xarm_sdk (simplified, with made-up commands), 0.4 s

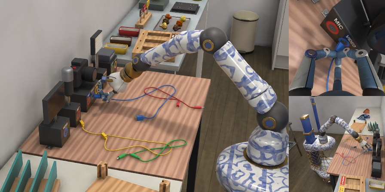R 739 -155 43, 67 -6 -74, 23 -93 29, 0, tips 0 -8 133, 6 3 131, -6 7 134. Base. Camera 175 1529 989, 20 -86 -47, -97 -24 3
arm.set_servo_cartesian([738.8, -154.7, 42.6, 158.7, -37.7, 27.5])
arm.set_gripper_position(0)
arm.move_thumb(0.0, -8.0, 132.6)
arm.move_index(5.7, 2.9, 131.2)
arm.move_middle(-5.9, 7.1, 134.3)
base.move(0.0, 0.0, 0.0)

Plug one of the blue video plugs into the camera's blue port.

arm.set_servo_cartesian([733.9, -152.1, 42.8, 158.7, -37.7, 27.6])
arm.set_gripper_position(127)
arm.move_thumb(0.0, 12.7, 114.0)
arm.move_index(-18.3, -11.0, 105.2)
arm.move_middle(19.6, -11.5, 103.0)
base.move(0.2, 0.0, 0.0)
